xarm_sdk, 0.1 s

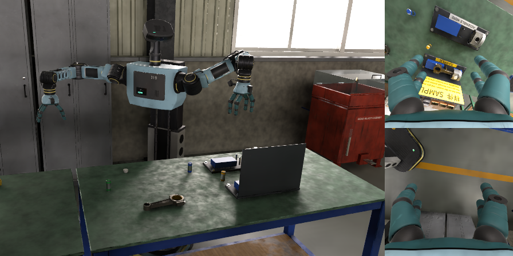R 381 -449 1004, 0 -1 -100, 81 -59 0, 112, tips 19 -66 131, 19 66 131, -19 66 131, -19 -66 131. L 221 553 1166, 0 0 -100, -91 42 0, 92, tips 18 54 131, 19 -55 131, -19 -54 131, -19 54 131. Base. Camera 1822 986 1594, -88 -37 -31, -40 91 5
right.set_servo_cartesian([380.6, -449.1, 1004.2, 179.8, 0.4, 53.6])
right.set_gripper_position(850)
right.move_thumb(18.6, -65.9, 131.1)
right.move_index(18.6, 65.8, 131.2)
right.move_middle(-18.6, 65.8, 131.2)
right.move_ring(-18.6, -65.8, 131.2)
left.set_servo_cartesian([220.6, 553.1, 1165.8, -179.9, -0.1, -114.6])
left.set_gripper_position(704)
left.move_thumb(18.5, 54.1, 130.8)
left.move_index(18.6, -54.6, 131.2)
left.move_middle(-18.6, -54.5, 130.7)
left.move_ring(-18.6, 53.6, 131.2)
base.move(0.0, 0.0, 0.0)

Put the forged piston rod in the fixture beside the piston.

right.set_servo_cartesian([380.6, -449.2, 1004.1, 179.8, 0.4, 53.6])
right.move_thumb(18.6, -65.8, 131.2)
right.move_index(18.6, 65.7, 131.2)
right.move_middle(-18.6, 65.7, 131.2)
right.move_ring(-18.6, -65.7, 131.2)
left.set_servo_cartesian([220.7, 553.0, 1165.9, -179.9, -0.1, -114.6])
left.move_thumb(18.5, 54.0, 130.8)
left.move_index(18.6, -54.6, 131.1)
left.move_middle(-18.6, -55.2, 131.0)
left.move_ring(-18.6, 53.9, 130.8)
base.move(0.0, 0.0, 0.4)
